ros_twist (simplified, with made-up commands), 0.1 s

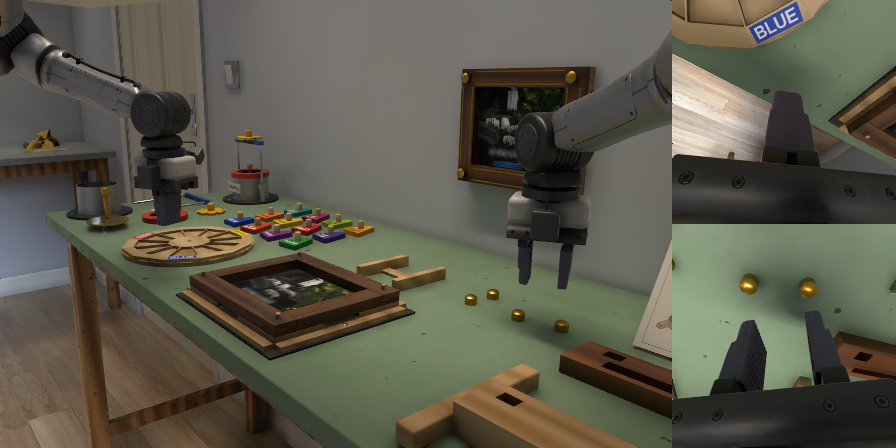R 328 -379 77, 0 -1 -100, 7 -100 1, 36. L 280 230 99, 0 0 -100, 0 -100 0, 0. Base. Camera -458 -497 325, 85 47 -23, 48 -88 0

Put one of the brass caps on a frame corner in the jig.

right_twist: {linear: {x: 0.020, y: -0.058, z: -0.106}, angular: {x: -0.01, y: -0.01, z: -0.12}}
right_gripper: {position: 0.036}
left_twist: {linear: {x: 0.000, y: 0.000, z: 0.000}, angular: {x: 0.00, y: 0.00, z: 0.00}}
left_gripper: {position: 0.000}
cmd_vel: {linear: {x: 0.000, y: 0.000}, angular: {z: 0.00}}
